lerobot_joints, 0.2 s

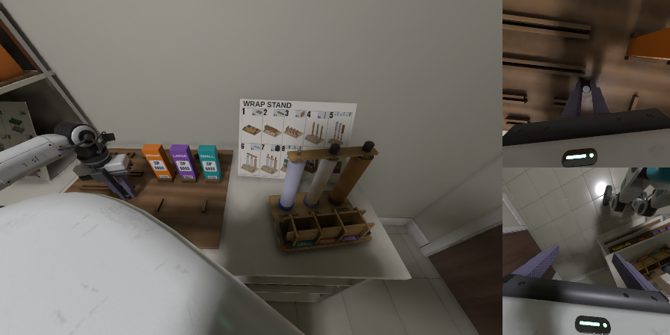R joints -1 116 21 111 -58 97 -152, 340 -390 311, 0 0 -100, 0 100 0, 128. L joints 113 123 -117 102 -104 86 30, 188 619 23, 0 0 -100, 74 -67 0, 20. Torso joints 354. Base. Head 34 45. Camera 137 45 526, 59 39 -71, 56 -83 0
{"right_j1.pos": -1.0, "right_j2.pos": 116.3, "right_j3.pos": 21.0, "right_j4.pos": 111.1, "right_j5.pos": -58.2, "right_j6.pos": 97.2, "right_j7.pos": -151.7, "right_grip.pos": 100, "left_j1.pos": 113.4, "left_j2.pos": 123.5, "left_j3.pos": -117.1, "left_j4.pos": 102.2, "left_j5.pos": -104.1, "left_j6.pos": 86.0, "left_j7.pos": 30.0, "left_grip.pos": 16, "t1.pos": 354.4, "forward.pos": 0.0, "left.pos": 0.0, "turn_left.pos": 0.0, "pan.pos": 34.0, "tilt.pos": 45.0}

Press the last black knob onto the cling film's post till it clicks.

{"right_j1.pos": -1.0, "right_j2.pos": 116.2, "right_j3.pos": 21.0, "right_j4.pos": 111.1, "right_j5.pos": -58.2, "right_j6.pos": 97.2, "right_j7.pos": -151.7, "right_grip.pos": 100, "left_j1.pos": 113.1, "left_j2.pos": 123.5, "left_j3.pos": -116.1, "left_j4.pos": 102.6, "left_j5.pos": -103.8, "left_j6.pos": 86.8, "left_j7.pos": 30.0, "left_grip.pos": 0, "t1.pos": 354.5, "forward.pos": -0.1, "left.pos": 0.0, "turn_left.pos": 0.0, "pan.pos": 33.9, "tilt.pos": 45.0}
